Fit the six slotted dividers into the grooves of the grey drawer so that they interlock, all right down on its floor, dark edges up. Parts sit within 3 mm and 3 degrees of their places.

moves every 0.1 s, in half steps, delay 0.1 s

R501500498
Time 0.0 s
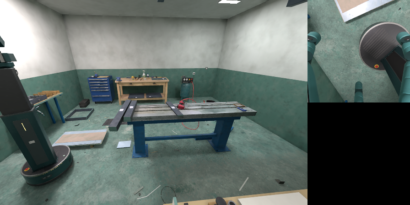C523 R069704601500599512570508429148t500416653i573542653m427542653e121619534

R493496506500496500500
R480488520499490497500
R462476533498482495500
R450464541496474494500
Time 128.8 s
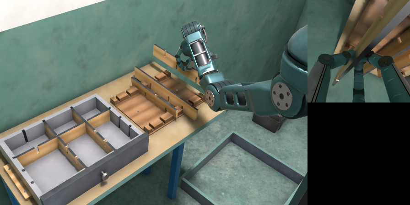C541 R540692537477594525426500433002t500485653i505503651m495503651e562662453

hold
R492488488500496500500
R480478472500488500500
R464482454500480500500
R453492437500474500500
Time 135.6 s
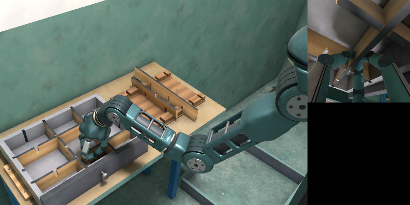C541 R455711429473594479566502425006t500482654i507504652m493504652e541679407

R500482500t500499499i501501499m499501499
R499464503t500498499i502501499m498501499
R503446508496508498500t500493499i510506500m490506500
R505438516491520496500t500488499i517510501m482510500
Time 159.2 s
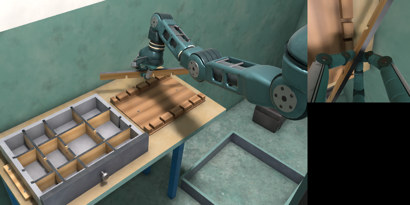C541 R495692525462584538476451584002t500485651i505503651m494503650e545639460

R472498478512438507500
R476498473510438508500
R480496468510436508500
R484496463507436507500
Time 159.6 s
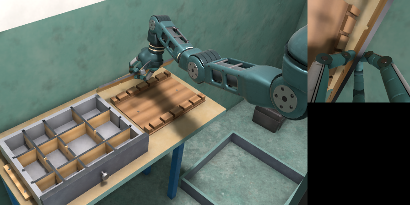C541 R489692520443579523444442559002t500485651i505503651m494503650e545640460

R485496458505436508500
R487494454505436508500
R490494447504436507500
R492494443502438506500
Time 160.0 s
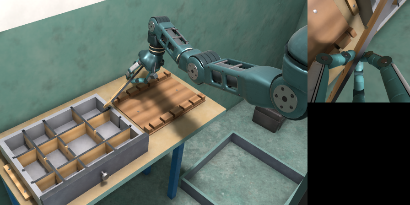C541 R485691509434575496427436524002t500485651i505503651m494503650e544641459

R495494439500436504500
R494492435500436504500
R493492433501436502500
R492492432501436497500
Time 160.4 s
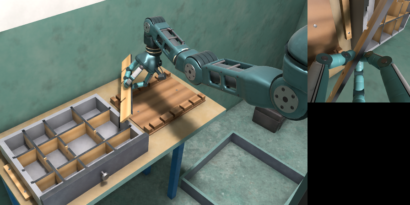C541 R484690495441573465426434488002t500485651i505503651m494503650e541640457

R488492429501436494500
R486492430505438492500
R485494431508438490500
R480494432510438489500
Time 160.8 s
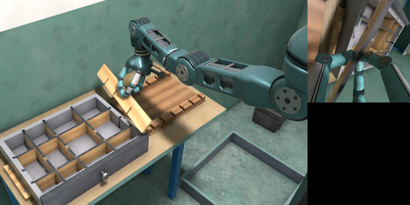C541 R482688479467576444437438453002t500485651i505503651m494503650e532637452

R475494435514438489500
R470496438517440489500
R467496441520440490500
R463498443522442490500
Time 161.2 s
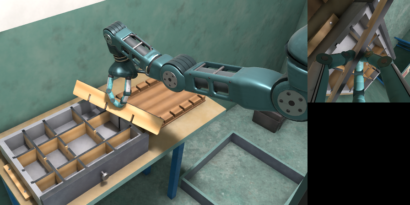C541 R478688465501584445462450422002t500485651i505503651m494503650e521636440

R461500447525442494500
R458500449527442497500
R453500452529442501500
R449502457527444502500
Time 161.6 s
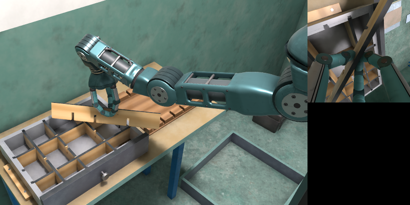C541 R469688454524592469500468405002t500485651i505503651m494503650e513640425

R445502459527444504500
R445502462524444508500
R450504466521448510500
R456506471519456511500
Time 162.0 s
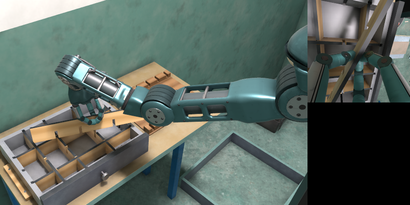C541 R457689447528596499541487410002t500485651i505503651m494503650e511645412

R464510478514464510500
R471514485510472508500
R480518491506482506500
R490518495503490505500
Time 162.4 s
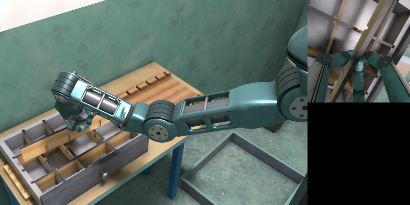C541 R450691443520597515563499422002t500485651i505503651m494503650e513650407

R495512496502494503500
R499506498
R500502500
hold
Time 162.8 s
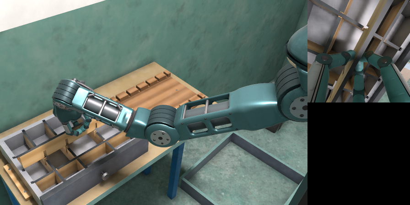C541 R449694442518597517566501425002t500485651i505503651m494503650e513652406

hold
hold
R500502500
R500506500498500501500
R500508500
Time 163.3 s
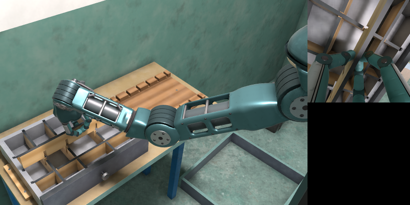C541 R449694442518597517566501425002t500485651i505503651m494503650e514652406

R500508500
R500506500
R500506500
R500508500
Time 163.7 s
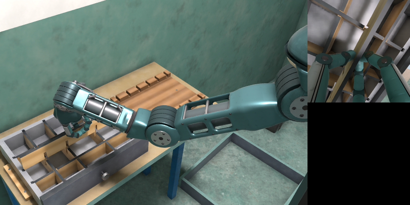C541 R448696442517597516566501425002t500485651i505503651m494503650e514652406

R500508500
R500510500
R500510500
R500506500
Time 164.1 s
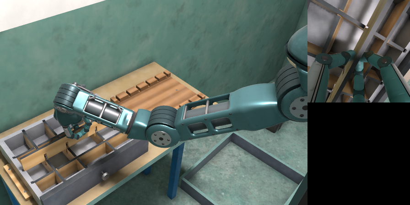C541 R448698442517597516566501425002t500485651i505503651m494503650e514652406

hold
hold
R502506499
R502514499
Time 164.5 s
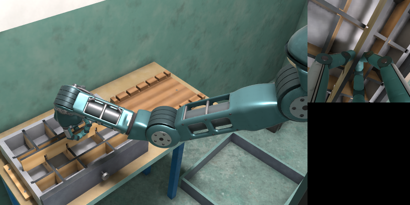C541 R448699442517597516566501425002t500485651i505503651m494503650e514653406

R500520500
R500524500
R500526500500500500500
R500526500
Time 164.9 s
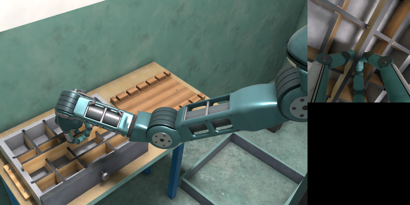C541 R449705442518597516566501425002t500485651i505503651m494503650e515653406

R500524500
R500522500
R500518500
R500512500
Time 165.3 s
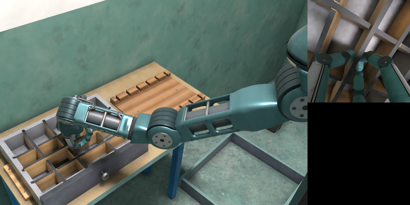C541 R449710442518597516566500425002t500485651i505503651m494503650e515653406

R500510500
R500508500
R500504500
hold
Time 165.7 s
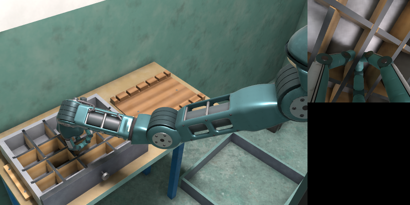C541 R448711442517597516566501425002t500485651i505503651m494503650e515653406

hold
Rt500514493i483490488m516491489
Rt500500501i499500500m501500500
R500500500t500499500i501500500m499500500
R500496500t500499500i501501500m499501500
R500482500t500499499i501501499m499501499
R500462500t500498499i502501499m499501499
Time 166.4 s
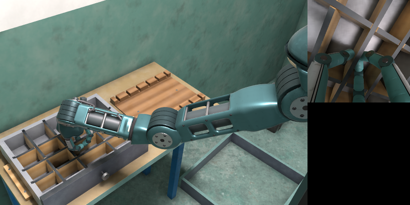C541 R448710442518597516566501425008t500481652i507504652m492505651e515654406

R503442498t500491499i512507499m489506500
R508428497t500485500i521512500m481511501
R522424493t500481501i522513501m479512502
R533424488t500481501i520511501m481511501
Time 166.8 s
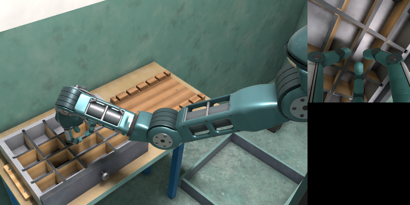C541 R451695441517597516566501425041t500468652i524514651m477513652e515655406

R538436485t500482501i517510501m483510501
R538448485t500482500i516509500m483510500
R531462490t500487500i513507500m487508500
R522472493t500494500
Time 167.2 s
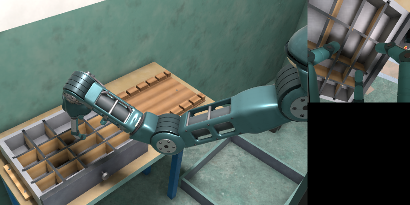C541 R458683438517597516566501425084t500446653i542524652m458524652e518658405

R511482495t500500499
R505492497t500502500
hold
hold
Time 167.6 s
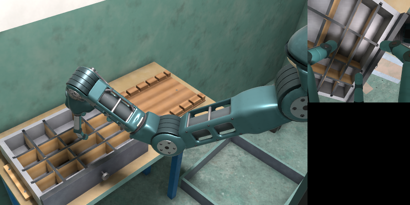C541 R460681438517597516566501425090t500446652i546527652m454526652e518658405

hold
hold
hold
hold
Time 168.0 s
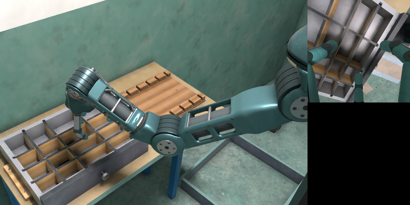C541 R460681438517597516566501425090t500446653i546527652m454526652e518658405

hold
hold
hold
hold
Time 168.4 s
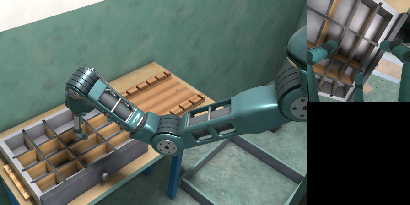C541 R460681438517597516566501425090t500446653i546527652m454526652e518658405

done
